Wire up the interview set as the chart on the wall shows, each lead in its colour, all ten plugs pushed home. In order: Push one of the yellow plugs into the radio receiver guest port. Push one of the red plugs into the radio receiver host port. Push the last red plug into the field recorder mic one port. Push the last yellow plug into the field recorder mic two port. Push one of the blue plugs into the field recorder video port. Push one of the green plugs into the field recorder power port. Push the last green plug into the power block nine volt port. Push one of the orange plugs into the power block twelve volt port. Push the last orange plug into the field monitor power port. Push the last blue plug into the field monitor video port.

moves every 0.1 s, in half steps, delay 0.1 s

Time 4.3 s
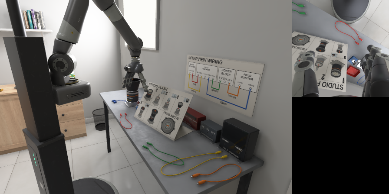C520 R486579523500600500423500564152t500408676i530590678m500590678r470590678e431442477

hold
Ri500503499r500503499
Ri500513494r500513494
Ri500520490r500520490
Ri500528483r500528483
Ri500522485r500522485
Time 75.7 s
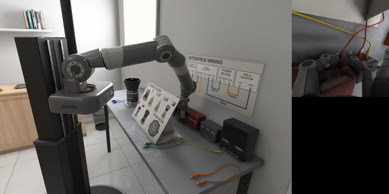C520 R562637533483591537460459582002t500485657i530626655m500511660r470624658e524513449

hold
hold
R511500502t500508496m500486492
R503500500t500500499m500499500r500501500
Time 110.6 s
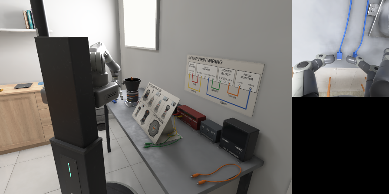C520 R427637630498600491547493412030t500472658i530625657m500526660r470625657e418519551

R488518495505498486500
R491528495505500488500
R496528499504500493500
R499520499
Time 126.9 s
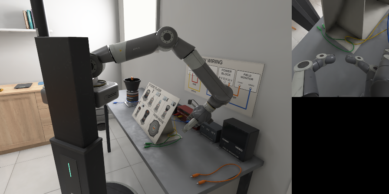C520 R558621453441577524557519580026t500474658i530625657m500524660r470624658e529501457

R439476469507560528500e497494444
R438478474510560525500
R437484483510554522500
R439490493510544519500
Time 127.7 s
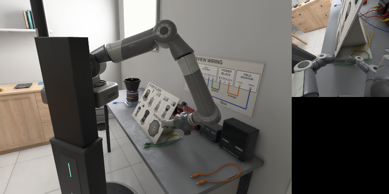C520 R536617451451558564587532538026t500474658i530625657m500524660r470624658e526496442

hold
R492504509
R485510519
R481514524
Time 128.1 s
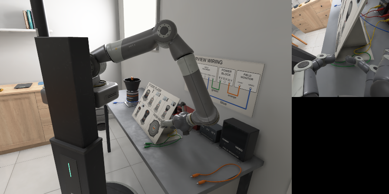C520 R535618453450558564587532538026t500474658i530625657m500524660r470624658e526496443

R481514524
R480514522
R481514524
R481512521
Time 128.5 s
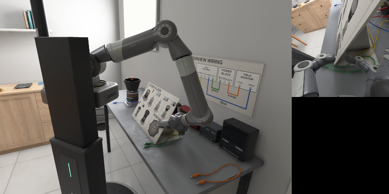C520 R530621458450558564587532538026t500474658i530625657m500524660r470624658e526496446

R485510519
R501506517
R519502515499496499500
R528500514499494499500e505510518
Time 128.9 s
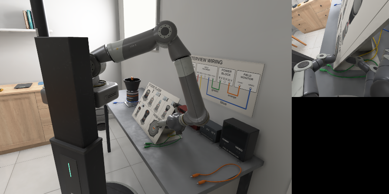C520 R531623461450559563586532539026t500474658i530625657m500524660r470624658e527497449

R529500515500494500500e507514517
R532500515501494499500e506514511
R532500515501494499500
R532500515500494500500
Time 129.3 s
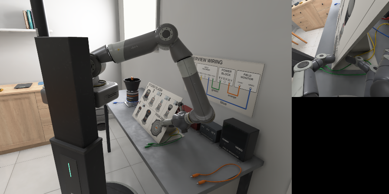C520 R538623465447559561584531544027t500474658i530625657m500524660r470624658e528500452

R529500515500494500500
R523500513500496500500
R518500510500498500500t500501500
R509500505500498500500
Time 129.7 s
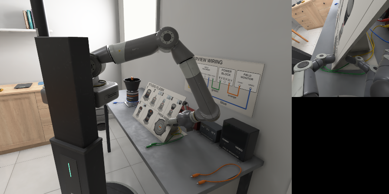C520 R543623467444559559583532546027t500474658i530625657m500524660r470624658e529503453

R500500500
R488500495
R484498488
R499492480
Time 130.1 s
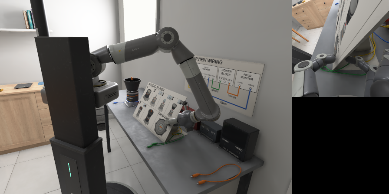C520 R541623466444559559583532547026t500475658i530625657m500524660r470624658e529502453

R518486474
R530482470
R532482467
R531482469
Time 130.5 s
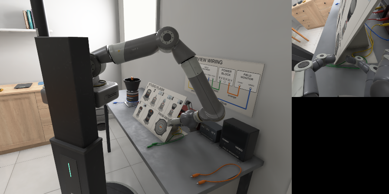C520 R547619460444559559583532547026t500475658i530625657m500524660r470624658e529503448

R527484473
R515490486
hold
hold
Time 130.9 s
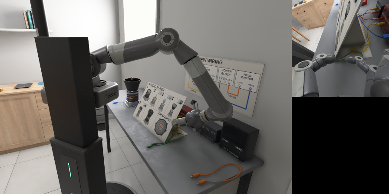C520 R551617456444559559583532547026t500475658i530625657m500524660r470624658e529504446

hold
R508498491498492496500r500501499
R516496485498482490500t500503499i500498501m500494498r500499500
R522498490498472485500t500502500i500500499m500498500r500501499
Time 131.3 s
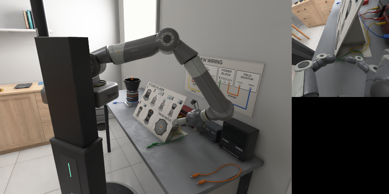C520 R552616454443561555580529552024t500475658i530624658m500523660r470623659e529504446

R525502496497462479500t500505498i500498502m500492497r500500499
R530506503499454475500t500499500i500502499m500501501r500504496
R532510510499448472500t500499500r500505496e501494547
R533514514503444470500r500505496
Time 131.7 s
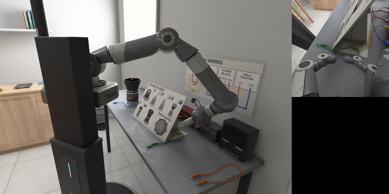C520 R559618454440572534562516577020t500477657i530625657m500520659r470621661e529503453

R534516519506444470500r500505496
R535516524507444471500
R534516528511444473500
R534518534513446474500
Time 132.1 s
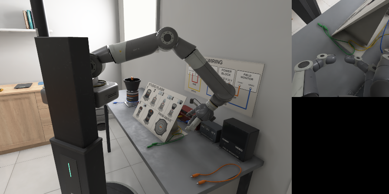C520 R567622459446583514525500597022t500476657i530625657m500521660r470625657e529501460

R533520538514446475500
R533522544520448478500
R532522548524450479500
R527522554527454479500
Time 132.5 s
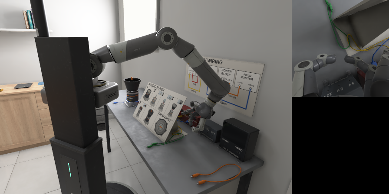C520 R574627468457590508483484597022t500476657i530625657m500521660r470625657e528501463

R522520565532460480500
R511518577539472481500
R499516585544484481500
R486512581543500485500
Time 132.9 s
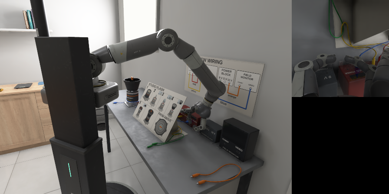C520 R577632485467591524458463582022t500476657i530625657m500521660r470625657e529501458

R477508573538514488500
R477506555529518491500
R483506536518516495500e496492469
R491504519510510498500e498496487
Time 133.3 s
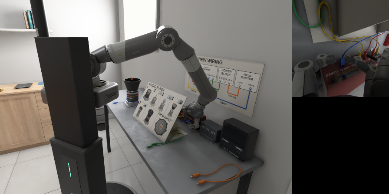C520 R573633498476586546462449577022t500476657i530625657m500521660r470625657e528499449

hold
hold
hold
R497506503
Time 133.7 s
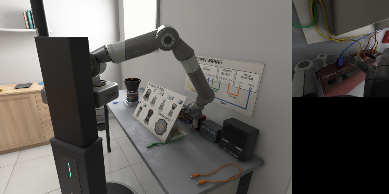C520 R573634499477585548463447577022t500476657i530625657m500521660r470625657e528499449

R495510509
R493512510
R493512507
R495510506
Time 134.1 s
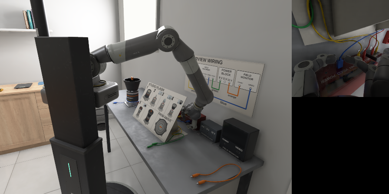C520 R572636501477585548463447577022t500476657i530625657m500521660r470625657e528501449

R497506506
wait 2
R500500500
hold
Rt500505500m500496500
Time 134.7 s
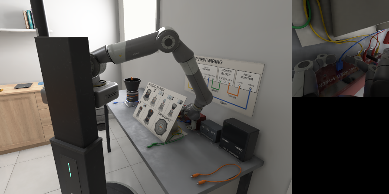C520 R572637502477585548463447577022t500476657i530625657m500521660r470625657e529501450

Rm500495500
Rm500495500
Rt500504500m500495500
Rm500495500
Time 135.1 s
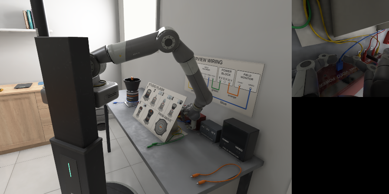C520 R572637502477585548463447577012t500481658i530625657m500516660r470625657e529501450

Rt500503500m500495500
Rt500503500m500495500
Rt500504500m500495500
Rt500504500m500495500
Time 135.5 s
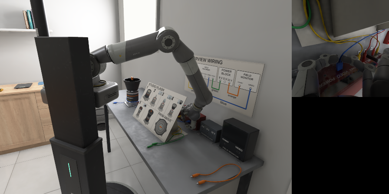C520 R572637502477585548463447577003t500484658i530625657m500511660r470625657e529501450

Rt500504500m500495500
Rt500499500m500494500
R500498500m500494499
R501498499t500504497i500499501m500494496r500497502
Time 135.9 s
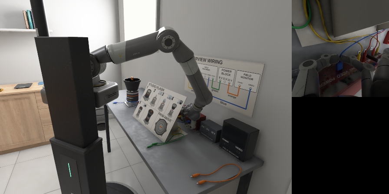C520 R572637502477585548463447577000t500484659i530625657m500507662r470625657e528501450

R501498499t500506497i500497503m500494495r500494505
Ri500495504m500495496r500493506
Rr500494505
Ri500497503r500494505
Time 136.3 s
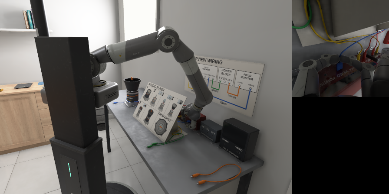C520 R572637501477585548464447577000t500486658i530620661m500507660r470618662e528501449

Ri500495504
Rr500497502
Ri500508493r500508494
Rr500512490
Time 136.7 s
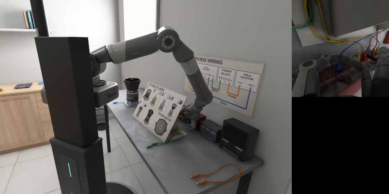C520 R572637501477585548464447577000t500486658i530617663m500507660r470616664e528501449

R500500500
hold
Rr500504496
Rr500503497
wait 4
R503500503
R507500504
